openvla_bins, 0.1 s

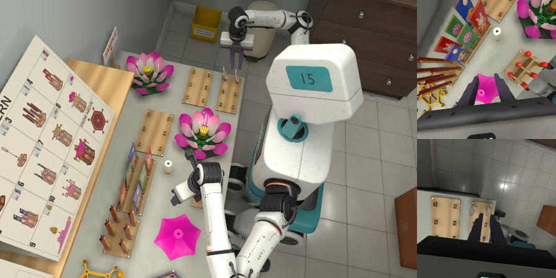R 119 -314 1515, 4 51 86, 98 13 -12, 20. L -90 194 1166, -35 39 85, 78 -37 50, 46. Base. Camera 1265, 12 -48 -87

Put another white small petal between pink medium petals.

128 131 132 128 128 128 40 128 128 128 128 128 128 92 128 128 128
